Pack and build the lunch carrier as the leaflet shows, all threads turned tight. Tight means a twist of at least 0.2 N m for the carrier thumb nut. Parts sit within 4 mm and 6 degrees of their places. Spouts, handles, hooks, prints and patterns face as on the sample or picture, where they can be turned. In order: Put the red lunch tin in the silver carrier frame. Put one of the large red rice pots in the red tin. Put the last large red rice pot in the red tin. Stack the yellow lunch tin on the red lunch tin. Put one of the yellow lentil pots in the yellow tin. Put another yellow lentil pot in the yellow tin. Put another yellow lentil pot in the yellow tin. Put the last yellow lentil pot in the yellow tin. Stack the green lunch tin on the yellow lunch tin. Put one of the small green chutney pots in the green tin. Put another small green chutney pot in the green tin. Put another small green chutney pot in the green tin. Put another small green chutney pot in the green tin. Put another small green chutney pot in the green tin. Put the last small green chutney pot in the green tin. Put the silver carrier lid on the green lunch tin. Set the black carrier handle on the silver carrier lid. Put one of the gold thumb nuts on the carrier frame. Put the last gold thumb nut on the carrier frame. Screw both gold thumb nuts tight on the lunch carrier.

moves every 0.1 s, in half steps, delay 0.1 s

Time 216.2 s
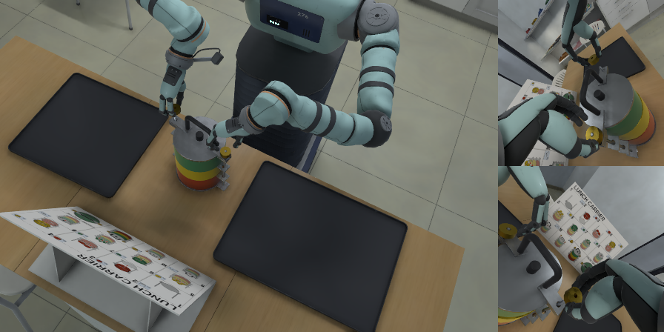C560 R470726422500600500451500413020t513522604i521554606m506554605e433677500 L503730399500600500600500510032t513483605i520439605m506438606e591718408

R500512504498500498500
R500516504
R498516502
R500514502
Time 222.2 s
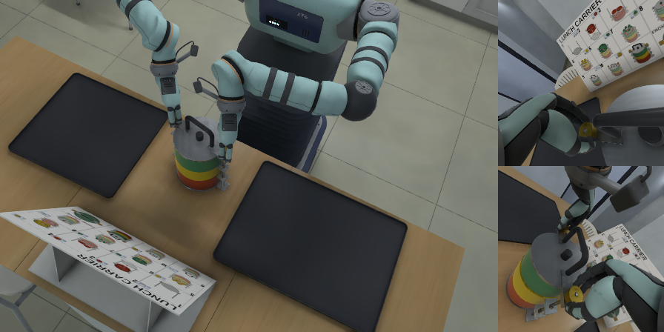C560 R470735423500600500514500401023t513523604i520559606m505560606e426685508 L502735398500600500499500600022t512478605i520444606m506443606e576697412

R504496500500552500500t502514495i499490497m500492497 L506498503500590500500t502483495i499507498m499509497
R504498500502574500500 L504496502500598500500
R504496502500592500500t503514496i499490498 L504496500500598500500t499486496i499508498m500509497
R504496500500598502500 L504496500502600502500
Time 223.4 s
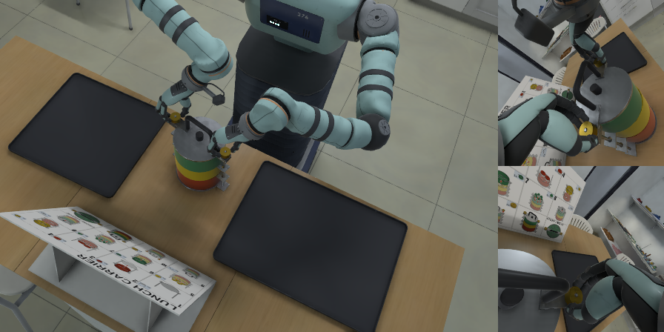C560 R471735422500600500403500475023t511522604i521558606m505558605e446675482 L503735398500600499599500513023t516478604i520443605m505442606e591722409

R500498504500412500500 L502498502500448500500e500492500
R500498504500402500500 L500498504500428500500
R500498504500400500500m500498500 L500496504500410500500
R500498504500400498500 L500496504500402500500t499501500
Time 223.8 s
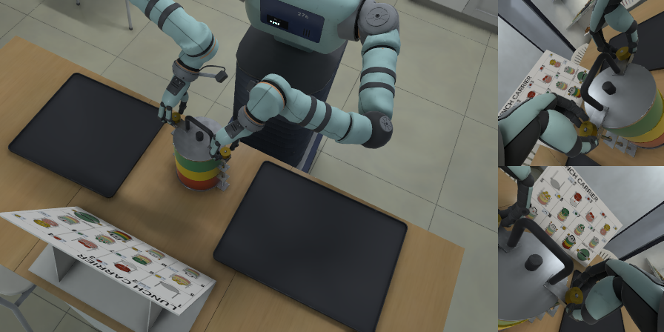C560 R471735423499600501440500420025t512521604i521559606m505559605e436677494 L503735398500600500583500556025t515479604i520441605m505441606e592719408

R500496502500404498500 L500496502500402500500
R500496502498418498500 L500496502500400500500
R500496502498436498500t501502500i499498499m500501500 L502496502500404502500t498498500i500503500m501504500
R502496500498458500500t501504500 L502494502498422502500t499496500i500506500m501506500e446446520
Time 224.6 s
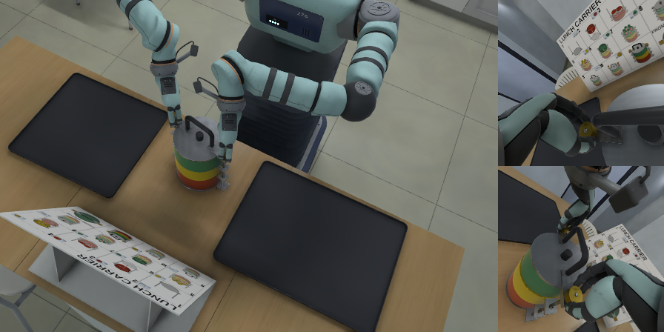C560 R470735423500600500515500401023t513523604i520558605m505559605e427684508 L502735398500600499499501600022t513478605i521444606m506443606e576698412

R504496502500552500500t501510497i499493498 L504498502502588500500t502484495i498508497m500509496
R504496500502574500500i499493499 L504496502500596500500t501485495
R504496500502592500500t502511497m500495499 L504496500500600500500t500485495i499509498m500509497e545574495
R502496502500598502500t502510498i499494499m500496499 L504496500500600500500
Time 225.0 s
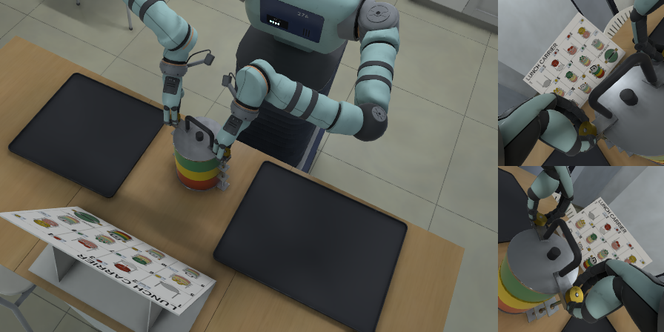C560 R471735423501600501469501405020t512524604i520557605m505557604e429682504 L503735398501600500561499579019t514476604i520444605m505444605e586712408

R502496502500600502500t502512497i499494498m500495499 L504496500500596502500
R502496500500600502500t502513496i499493498 L502496500498582502500
R502496500500596502500t501508498i499495499m500497499 L502496500498562500500t500488497i499507498m500507498
R502496502500578502500t501503499i500499500m500499500 L502496502500540500500t500496499i500502499m500502499
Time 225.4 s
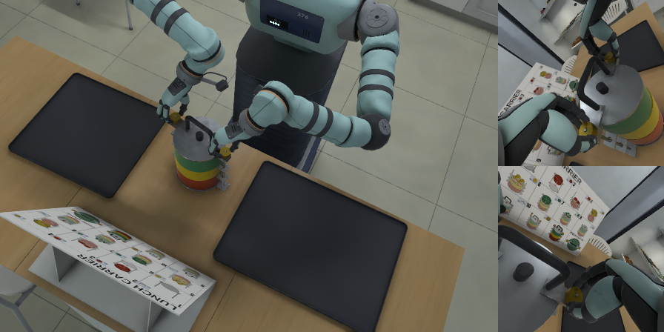C560 R471735422500600500412500452020t512524604i520557605m505556605e439677489 L503735398500600500597500525019t514476604i520445605m505444605e592722409

R500496502500552500500t501500500i500501500m500501500 L502496502500522500500t500501500i500499500m500499500
R500496502500510500500t501499500i500502500m500502500 L502496502500504498500i500499500m500498500
R502496504500466500500t501499500i500502500m500502500 L500496504500488498500t499502500i500498500m500498500
R500496504500430500500 L500496504500468500500m500498500
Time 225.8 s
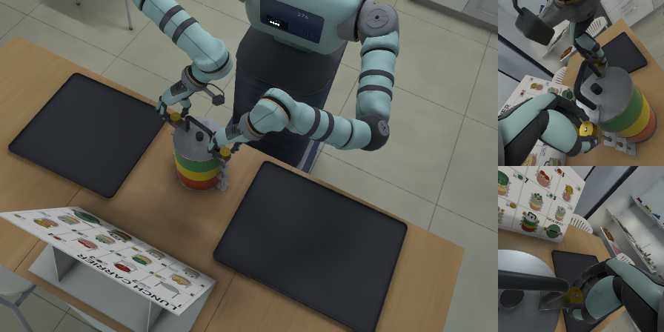C560 R471735422500600500403500475023t512522604i520558605m505558605e446674483 L503735397500600500599500514023t515478604i521443606m505442606e591723409

R500498504500410500500i500501500 L502496504500450500500e500492500
R500498504500402500500 L502496504500428500500
R500498502500400500500m500499500 L500498504500410500500i499499500
R500498502500400500500t500499500 L500498502500402500500
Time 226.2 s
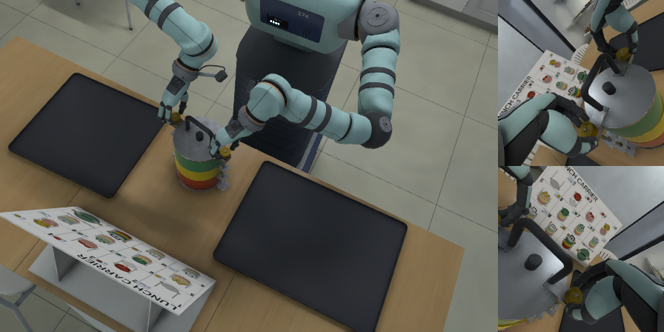C560 R471735423500600500440500420025t512522604i520559605m505559605e436677494 L503735398500600500583500556025t514479604i521441605m505441606e592720408

R500498502498408498500 L500496502500408500500
R500496502498442498500 L500494502498442500500t499501500
hold
R504496500500496500500
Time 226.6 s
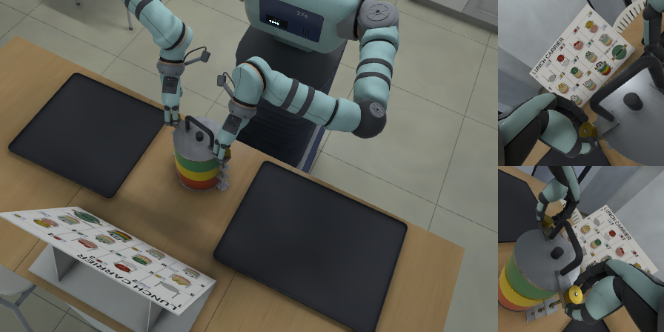C560 R470735423500600500489500401025t512521604i520560605m505558605e428682505 L502735398500600499543501590026t514479604i520441605m505441606e585709409

L506498501
hold
R502496502500496500500 L502496504500492500500
R502496502500476500500 L500496504502458500500
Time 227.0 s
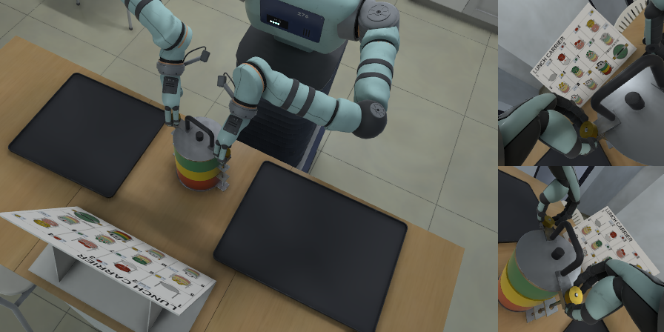C560 R470735423500600500490500400025t512521604i520560605m505558605e428683506 L503735398500600499542500591027t513480604i520441605m505441606e585709409

R502496502500456500500t500502500i500497500m500501500 L500498502500424500500t499498500i500503500m501504500
R500498502498462500500t500504500i500495500 L500496502498426500500t500496500i500505500m501506500
R500498502498478500500i500495500 L502494502498448502500t500496500i500505500e462466516
R504496502500496500500t500504500i499500500 L504494502500490502500t500498500i500501500m500501499
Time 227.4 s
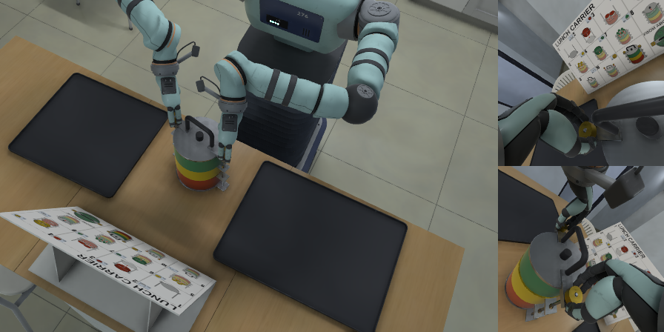C560 R470735423500600499515499401023t513523604i521558606m505559605e427684508 L502735398501600500497500600023t513478604i520443606m506442606e577699411

R504496502500512500500t500504499i499496499m500497499 L504496502500532500500t500495499i500503499m499505498
R504498502500534500500t501509497i498493498m500494498 L506496503502568500500t501489497i499506498m499508496
R504498500502554500500t502512497i499491498m500493498 L504496502502590500500t501484495i499509497m499510496
R504496500502574500500t502508498i499493498m500496499 L504496500500598502500
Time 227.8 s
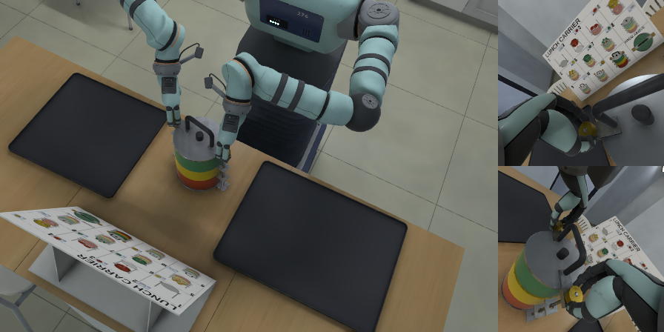C560 R470735423500600500499500400021t512524604i520558605m505557604e427684508 L502735398501600501528499596020t514476604i520444605m505443606e580704410

R504496502500590500500t502510497i499493498m500496499 L506496501500600502500m500510497
R504496502500598502500t502512496i499492498 L506496501500600502500t499485496e534560500
R504496500500600502500t503514496m500495498 L504496500498596502500
R502496500500600502500 L504496500500580502500
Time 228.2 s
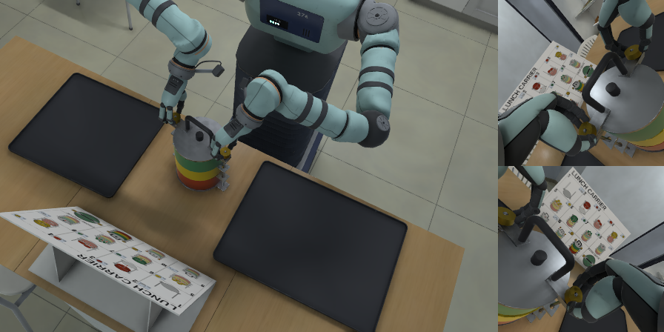C560 R470735423501600500436501423020t512524604i521557605m505557604e433679497 L503735398501600500586499551019t515476604i520445605m505444606e590719408

R502496500500598502500t502511497i499493499m500496499 L502496500500562500500t499489497i499506499m500507498
R502496500500580502500t501504499i499498500m500499500 L502496500500542500500t499496499i500502500m500503499
R502496500500558500500t500499500i500501500m500501500 L502496500500524502500t500501500i500499500m500499500
R502496502500530500500i500502500m500502500
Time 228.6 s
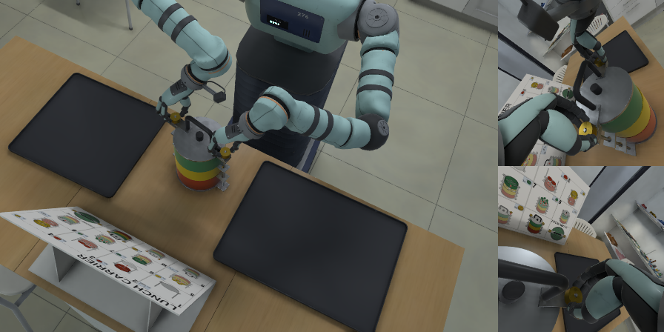C560 R471735422500600499403500477021t511523604i520557606m506557605e444675484 L503735398500600499599500512020t515477605i521444605m505443606e591723409

Rt501499500 L500496500500502500500t499502500i500498500m500498500
R500496502500502500500i500501500 Li500498500
hold
R502498502500496500500 L502498502
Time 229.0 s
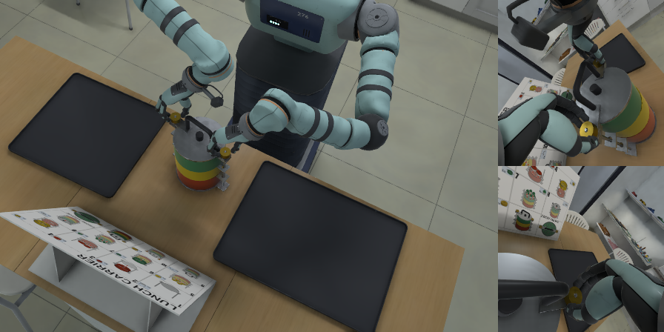C560 R471735422500600499401500486024t511522604i521559606m506558605e447674481 L503735397500600499600500510025t515479605i521442605m505441606e591723409

R500498502500478500500m500499500 L502498504500494500500i500501500
R498500502500456500500 L502500504500484500500
R500500504500432500500 L502498504500466500500t500501500m500499500
R500498504500412500500 L500498504500448500500e498494500
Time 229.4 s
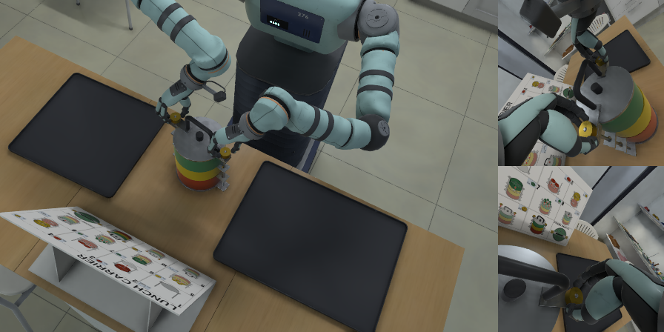C560 R471736422500600500407500463024t512521604i521559606m506558605e444675484 L503735398500600500598500519025t514479605i521442605m505441606e591723409

R500496504500402500500 L500496504500428500500
R500498504500400500500 L500496504500412500500
R500498502500400500500 L500496502500404500500i499500500
R500498502500404500500 L500496502500400500500
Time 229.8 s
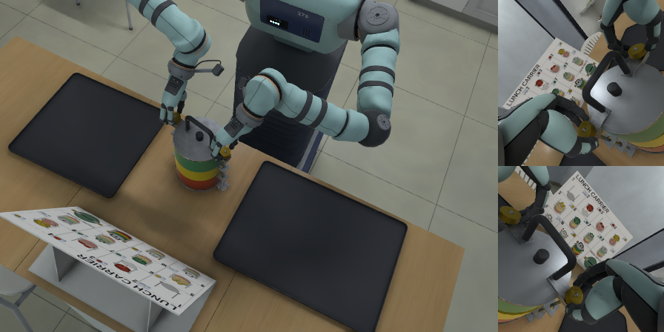C560 R470736423500600501456500410024t512521604i521559606m506558605e433679498 L503735398500600500572500570026t514480605i521442605m505440606e590718408

R500496502498418498500 L502496502500400500500
R502496502498436498500t501502501i499499500m500501501 L502496502500404502500t499497500i500503500m500505499
R502496500498458498500t501504501 L502496500500422502500t499495500i500501500m500507499
R502496500500478498500t501504500m500501500 L502494502500446502500e460464516
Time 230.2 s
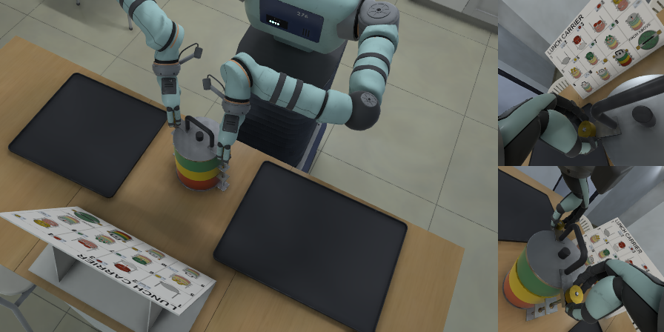C560 R470736423500600500510500401024t512522605i520559606m505559605e427684507 L502736398500600500508500600024t514479605i520443606m505441606e579703410

R504496502500498500500t501503499i500496499m500498499 L504494502500490500500t499497499i500502499m500502499
R504496500500514500500t501509497i499493498m500494498 L504496502500534500500t501492498i499506499m500505498
R504496500500530500500t501514495i499490497m500492497 L504496502500568502500t502486495i499509498m500508496
R504496502500548500500i499491498 L504496502500590500500t501485495m500509496
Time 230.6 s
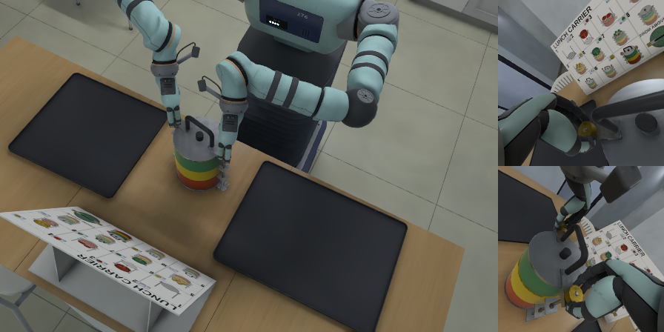C560 R470736423500600500508500400021t512524604i520558605m506557605e427684508 L502735398500600500512500599021t513477604i520444605m505443606e577702411

R504496502500570500500t502515495i499491498m499494498 L504496502500596500500t501485495i499509497m500510496
R504496502500590500500 L504496502500598500500i499509498
R504496500500598502500t504514496 L504496502500600500500
R504494500500600502500m500495499 L504496502500598500500e517548506
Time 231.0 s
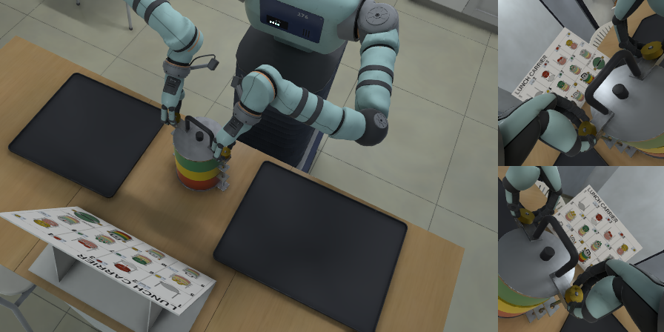C560 R470736423501600500454500411019t511525604i520557605m505555604e430681501 L503735398501600500575500566019t514476604i520445605m505444605e588717408

R502494500500600502500 L502496500500582502500
R502496500500596502500t503512497i499494499m500497499 L502496500500562502500t501488497i499506498m500507498
R502496500500578502500t501504499i500498499m500499499 L502496502500542500500t500496499i500502499m500502499
R502496500500554500500t499500500i500501500m500501500 L502496502498522500500t499500500i500499500m500499500
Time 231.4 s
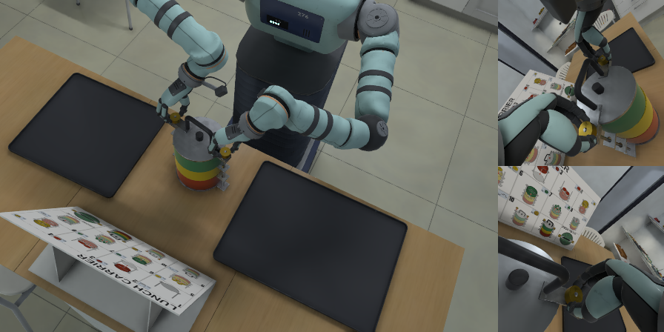C560 R470736423500600500407500464019t511524604i520557605m505555604e441676487 L503735398499600500599500516020t514477604i521445605m505444605e591724409

R502496500500512500500t500499500m500501500 L502496502498504500500t499501500i500498500m500498500
R500496502500468500500t501499500i500502500m500502500 L502496502500488500500t499501500i500498500m500498500
R500496504500432500500 L500496504500468498500t499502500i500498500m500498500
R500496504500412500500 L500496504500448498500
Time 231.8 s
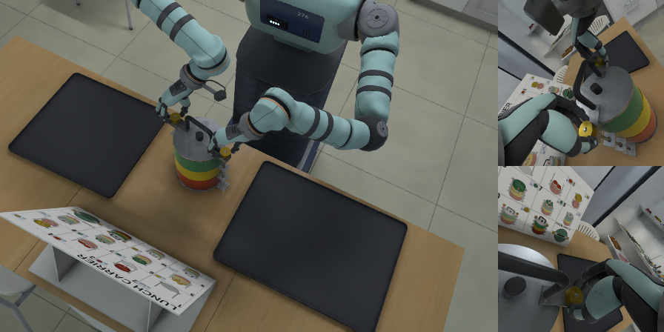C560 R471736422500600500408500460023t510522604i521559605m505557605e443675485 L503735398500600500598500518024t514478604i521442605m505441606e591724409

R500496502500404500500 L500496502500426500500e496482498
R500498502500402500500i500499500m500499500 L502498502500410500500i500499500
R500498504500402500500 L500496504498402500500i499499500
R500498504500404500500 L500496504498400500500
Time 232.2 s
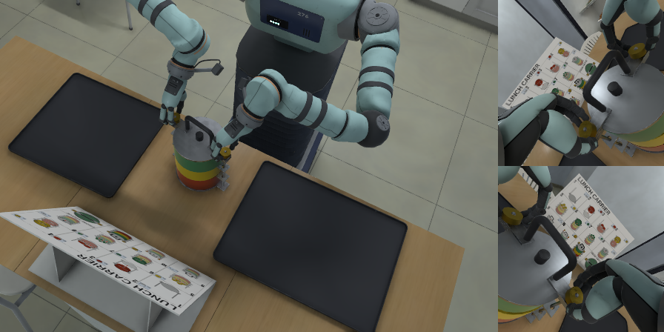C560 R470736423500600501458500409024t511522604i521559605m505558605e432679498 L503735398501600500572499570026t513480604i521441605m505441606e590719408

R500496502498420498500 L500496502500400502500
R500496500498442498500t502502500i499500500m501501500 L502496502500404502500t499497500i500504500m500504500
R502496500500462500500i499499500m501500500 L502494502500422500500t499495500i500506500m500506500
R504496502500480500500t502507498i499496499m500498499 L502494500500446500500
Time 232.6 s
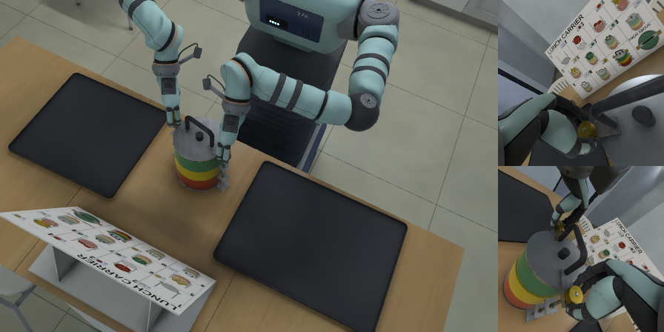C560 R470736422500600500511500401024t512523604i520559605m505558605e427684508 L502736398500600500508500600024t513479604i520442606m505442606e579704410

R504496502500498500500t502512497i499493499m500495499 L504496502500490502500t500498500i500502500m500503499e492502503
R504496502500512500500t501510498i499494499 L506496503500534502500t502492498i499503499m500505498
R504496500500530500500 L506496503500568500500t502486496i499506498m499508496
R504496500500548500500t501509498i499494499m500495499 L504496502500590500500t501484495i499508497m499509496
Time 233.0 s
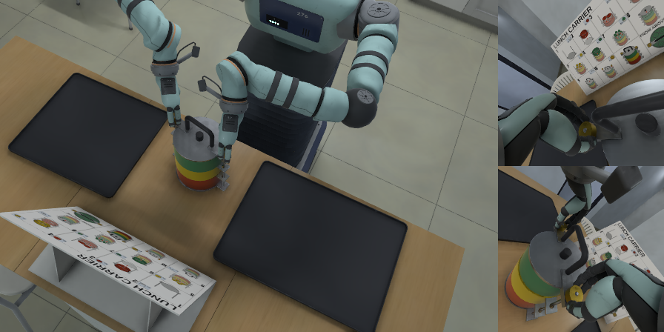C560 R470735423500600500509500400020t512525604i520559605m505557605e427684508 L502735398500600500511500599021t514477605i520444606m506443606e577702411

R504498502500572500500t501511497i499493498m500494498 L504496502500598500500t500484495i499510497m499510496
R504498502500590500500t502512496 L504496500500600500500
R504496500500596500500t502513496i499492498m500494498 L504496500500600502500e534562502
R502496500500598502500t502515495i499492498m500493498 L504496500500596502500
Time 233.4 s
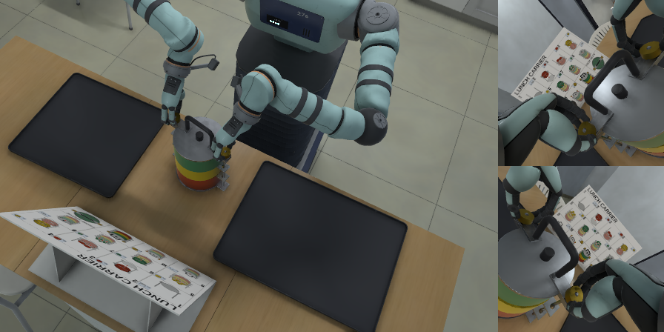C560 R470736423501600500454500411020t512525604i520558605m505557605e430681501 L503735398501600500575499566019t514476604i521445605m504444605e588717409

R502496500500600502500 L502496498500580502500
R502496500500596502500t502512497i499494499m500495499 L502496498502562502500t499488497i499506499m500507498
R500496500502578500500t501504499i500498499m500499499 L502494500502542500500t499496499i499502499m500502499
R500496502502552500500t500499500i500501500m500501500 L502494500500524500500t499500500i500499500m500499500
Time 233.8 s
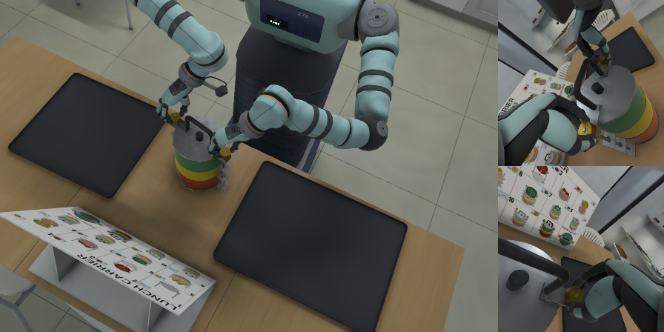C560 R471735422500600499407500464020t512524604i520557605m506556605e441676486 L503735398500600500599500517019t515476604i521445606m504444606e591724409

R500498502500510502500i500502500m500502500 L500496502500504500500t500501500m500499500
R500498502500468502500t501499500i500502500m500502500 L500496502500486500500t499502500i500499500m500498500
R500496504500432500500 L500496502500466500500t499502500i500498500m500498500
R500498504500410498500i499500500 L502496502500448500500e500496498
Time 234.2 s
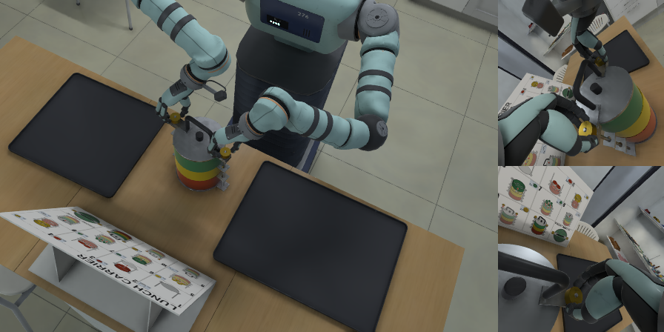C560 R471735422500600500408500461024t512522604i521559605m506558605e444675484 L503735398500600500598500518024t515478605i521443605m504442606e590724409

R500498504500402500500i500499500 L500496504500428500500
R500498504500400500500m500499500 L500498504500410500500
R500496502500400500500i500499500 L500496504500402500500t499501500
R500496502500404500500 L500496504500400502500i499500500m501500500
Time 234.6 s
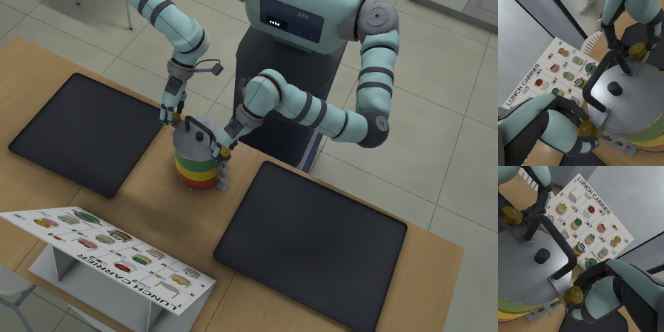C560 R470736423500600500458500409024t512522604i520559605m506558605e432679498 L503736398501600500572499570026t515479605i521441605m504441606e590719408

R500496502498422498500 L500496502500400502500t498501500
R502496502498440498500t500502500i500501500m500501500 L502496502500404500500t499496500i499504500m501504500
R502496500498460500500i500499500m500499500 L502494502498422500500t499494500i500506500m500506500
R502496500500478500500t501507498i499497499m500497499 L502494500498446502500m500501500
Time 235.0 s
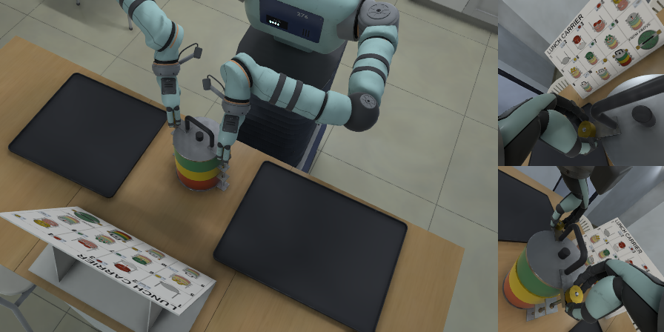C560 R470736423500600500511500401024t512523604i520560605m506559605e427684508 L502736398501600500508500600024t513479605i520443606m505442606e579705410

R504496502500498500500t501512497i499494499m499494498 L504494502500490502500t500496499i500502499m500503498e494484503
R504496502500514500500t502515495i499492498m499493497 L504496502502534500500t502490497i499503498m500505497
R506496501500530500500t501513496 L504496502502568500500t502486496i499505498m500508497
R506496501500548500500i499492498m500493498 L504496502500590500500t501490497m500506498
